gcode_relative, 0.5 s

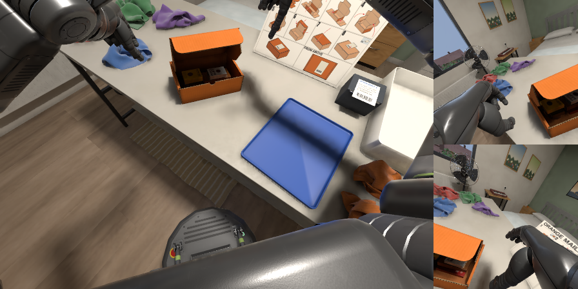R 636 -290 1022, 23 25 -94, 97 -5 23, 96, tips 15 -8 124, 21 102 125, 4 105 125, -13 105 122, -28 102 103. L 580 83 1004, 28 -22 -93, -95 -17 -25, 17, tips 15 -25 124, 15 -70 125, 7 -43 74, -10 -41 66, -22 -39 60. Base. Camera 144 -18 1246, 46 -14 -88, -22 -97 4

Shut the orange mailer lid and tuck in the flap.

T1 G91 G1 X9.6 Y56.5 Z0.9 A-4.5 B2.4 C1.9 S57.8
T1 M100 (thumb) 0.2 13.1 0.2
T1 M100 (index) -0.1 -13.5 0.3
T1 M100 (middle) 0.1 -19.8 0.0
T1 M100 (ring) 0.1 -19.9 0.0
T1 M100 (little) -0.2 -14.6 3.6
T2 G91 G1 X0.0 Y0.1 Z0.0
